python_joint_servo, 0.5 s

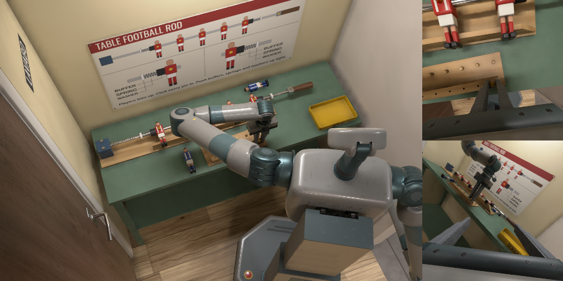R joints -36 25 -5 134 -92 34 -101, 344 -102 114, 60 79 -12, 73 -48 48, 128. L joints 52 54 -79 131 61 -89 103, 408 249 47, 0 0 -100, 46 -89 0, 22. Torso joints 822. Base. Camera -530 317 1791, 46 8 -89, 15 -99 -1
right.servo_j([-0.621, 0.429, -0.090, 2.337, -1.607, 0.599, -1.761])
right.gripper.move(0.128)
left.servo_j([0.915, 0.943, -1.371, 2.292, 1.065, -1.561, 1.796])
left.gripper.move(0.022)
torso.move(0.822)
base.move(0.000, 0.000, 0.000)

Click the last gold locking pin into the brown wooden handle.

right.servo_j([-0.621, 0.429, -0.089, 2.337, -1.605, 0.599, -1.762])
left.servo_j([0.937, 0.945, -1.355, 2.311, 1.097, -1.586, 1.806])
left.gripper.move(0.000)
